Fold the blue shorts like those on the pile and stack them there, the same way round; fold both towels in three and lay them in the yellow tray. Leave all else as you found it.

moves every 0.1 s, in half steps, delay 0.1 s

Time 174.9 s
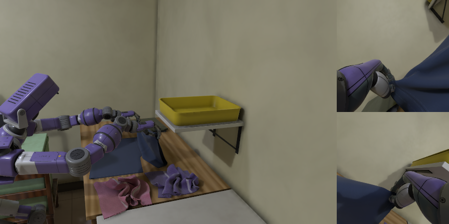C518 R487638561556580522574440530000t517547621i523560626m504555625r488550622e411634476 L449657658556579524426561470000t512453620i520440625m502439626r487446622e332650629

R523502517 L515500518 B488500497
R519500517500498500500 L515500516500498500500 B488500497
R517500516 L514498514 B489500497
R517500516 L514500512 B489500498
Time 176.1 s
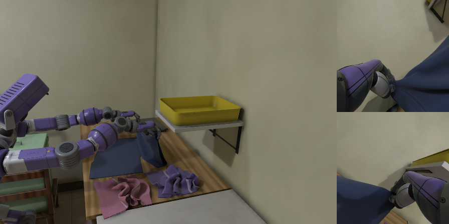C518 R487638561556580523574440531000t517547621i523560626m504555625r488550622e397630484 L449657658556580523426561470000t512453620i520440625m502439626r487446622e334645618

R505500503 L503500504
B498500500
L502500502
hold
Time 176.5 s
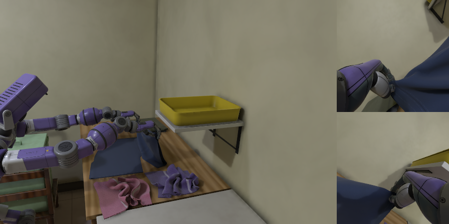C518 R487638562556580523574440530000t517547621i523560626m504555625r488550622e396630485 L449657658556580523426560470000t512453620i520440625m502439626r487446622e334645617

hold
hold
hold
hold
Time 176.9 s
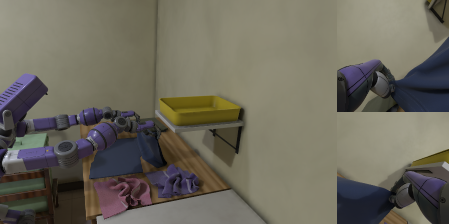C518 R487638562556580523574440530000t517547621i523560626m504555625r488550622e396630485 L449657658556580523426561470000t512453620i520440625m502439626r487446622e334644617

hold
L500500500
hold
hold
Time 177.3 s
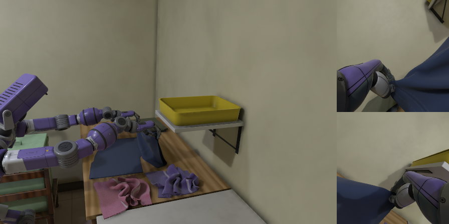C518 R487638562556580523574440530000t517547621i523560626m504555625r488550622e396630485 L449657658556580523426561470000t512453620i520440625m502439626r487446622e334644617

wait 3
R498498498
R487492496 L494498499
R474488492e507488465 L485496496
R461484486 L479494493
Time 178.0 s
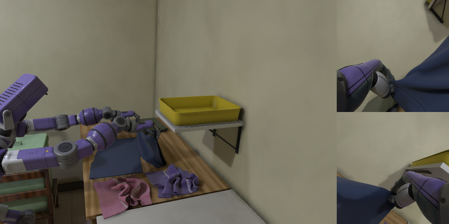C518 R485637561556580523574440530000t517547621i523560626m504555625r488550622e396630484 L448657658556580523426561470000t512453620i520440625m502439626r487446622e334645617

R451480481 L474494492
R444482478502500500500 L472494490500500498500
R438484475 L468496491
R435488473 L468498489
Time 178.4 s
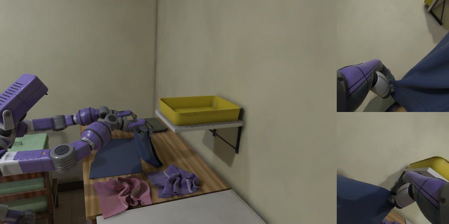C518 R475633557557579523573439530000t517547621i523560626m504555625r488550622e398629474 L443655656557579524427561470000t512453620i520440625m502439626r487446622e328647621

R436494475500500500500 L468498491
R436502475 L468502491
R434508476 L468504491
R436512477500498500500 L470506490
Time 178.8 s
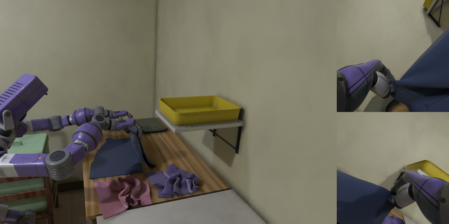C518 R459633551557579524573438530000t517547621i523560626m504555625r488550622e398630461 L436655654557579524427561470000t512453620i520440625m502439626r487446622e318650625

R436518477 L470510490500498500500
R440522479 L472512490
R440526479 L472514490
R440530479 L472516490
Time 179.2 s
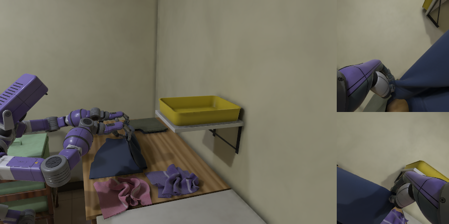C518 R448636548557578524572438530000t517547621i523560626m504555625r488550622e398632455 L430657652557579524427562469000t512453620i520440625m502439626r487446622e313652627

R442532478498498502500 L473518492
R444536480 L474518492
R447540482 L474520492
R449544483500500500500 L477522493500498500500e473502506
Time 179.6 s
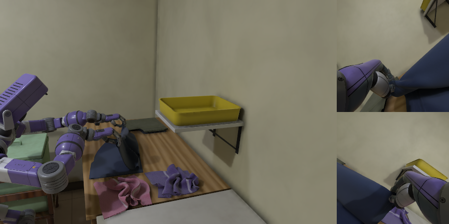C518 R436644543556579524572438531000t517547621i523560626m504555625r488550622e397635450 L425661650557579524427562469000t512453620i520440625m502439626r487446622e307654628

R453548483e496512484 L479524493
R455552485e497466482 L481526493
R460554488e497412492 L481528495
R462556490e494376511 L481526497
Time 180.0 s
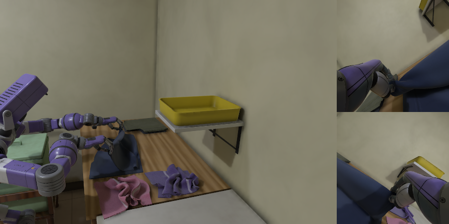C518 R426654540557579525572438531000t517547621i523560626m504555625r488550622e396636446 L420666648557579525428562469000t512453620i520440625m502439626r487446622e302656629

R466560491e486352541 L483528496
R472564490498500502500e473344577 L487532496
R478564487e457352616 L488530498
R484558486e452390627 L490528498
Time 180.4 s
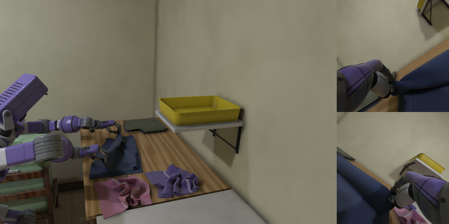C518 R419666539557578525572438532000t517547621i523560626m504555625r488550622e393608455 L417672648556579525428562469000t512453620i520440625m502439626r487446622e298658629

R490550489e465442604 L491526497
R493540495498504502500e486486565 L496520499
R493530497e501508532 L498514498
R496516499
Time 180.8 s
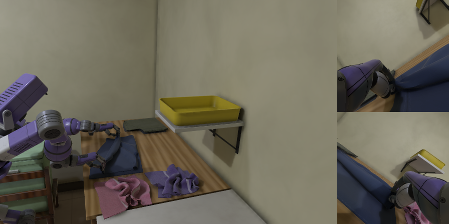C518 R417676537557579524573438531000t517547621i523560626m504555625r488550622e386593475 L416677647557579525428562469000t512453620i520440625m502439626r487446622e296660629

hold
hold
hold
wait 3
R504486499 L502492502
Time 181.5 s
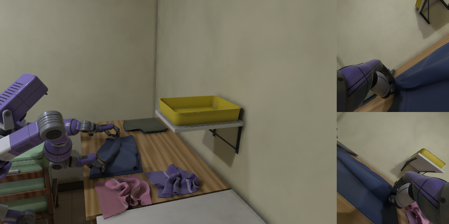C518 R416677537557579524573439531000t517547621i523560626m504555625r488550622e387594477 L415678647556579524428562469000t512453620i520440625m502439626r487446622e295660629

R510470499500498500500 L505484503
R516452498e493480451 L509476503
R518442499502498500500e499490429 L510472502
R525432504e499494423 L513468504
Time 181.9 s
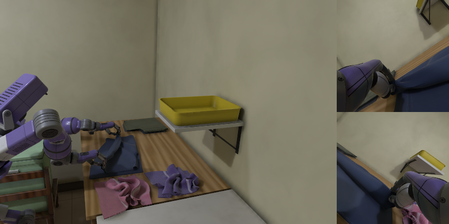C518 R419669537556579524573439531000t517547621i523560626m504555625r488550622e386591468 L417673647556579524428562469000t512453620i520440625m502439626r487446622e297658629

R531426507e497498428 L515468504
R536424509e498506434 L517468506
R536430511e500508445 L517470506
R541432514e504516457 L519470507
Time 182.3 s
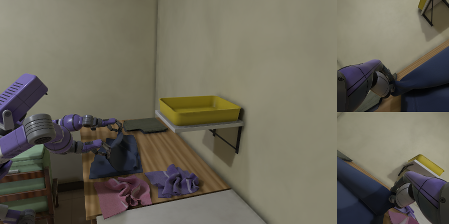C518 R425656539556579525572439531000t517547621i523560626m504555625r488550622e385591458 L420667648556579524428562469000t512453620i520440625m502439626r487446622e300657629

R545434515e505518467 L519472507
R549436517e508522474 L521474507
R553438516e512526484 L523476507
R555442518e515528494 L524476509
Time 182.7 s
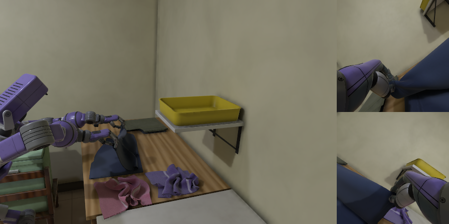C518 R434642542556579525573439531000t517547621i523560626m504555625r488550622e386594451 L424662650556579524428561469000t512453620i520440625m502439626r487446622e305655629

R558448520e516530502 L526476508500502500500
R562452521e520536511 L528478510
R564458523e519532519 L530482510
R566460524e521534529 L530482510
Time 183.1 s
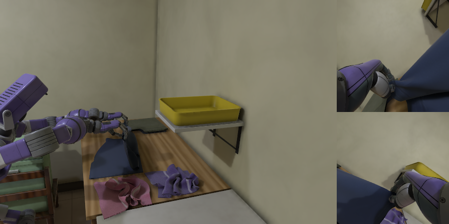C518 R446632546556579525573439532000t517547621i523560626m504555625r488550622e389600451 L430657651556579524427561469000t512453620i520440625m502439626r487446622e311652628

R568464524500502498500e516524536 L532482509
R572468523e511514543 L532484511500502500500
R570470524e505502546 L532486513
R562478523 L530488512
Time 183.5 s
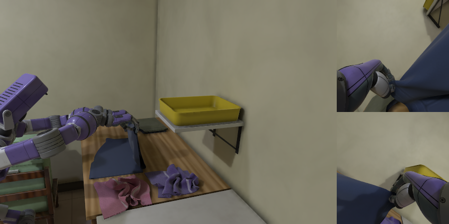C518 R461625551556579524573439531000t517547621i523560626m504555625r488550622e392605458 L436654653556579523427561470000t512453620i520440625m502439626r487446622e318649625

R554482520 L527492508
R543488516502502500500 L519496507
R530492510 L513496506
R515496506 L507496503
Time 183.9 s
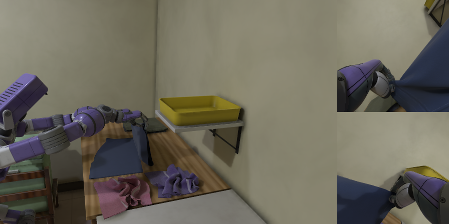C518 R471622555556579524573439530000t517547621i523560626m504555625r488550622e393605467 L441652655557579523427561470000t512453620i520440625m502439626r487446622e325647623

R506498501500500498500
hold
hold
hold
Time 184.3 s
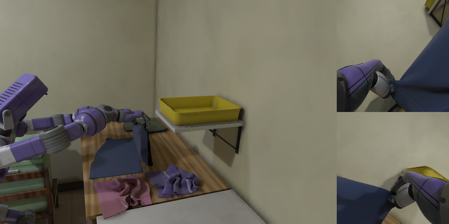C518 R472621555557579524573438531000t517547621i523560626m504555625r488550622e393605469 L442652655557579523427561470000t512453620i520440625m502439626r487446622e326646622

hold
hold
hold
hold
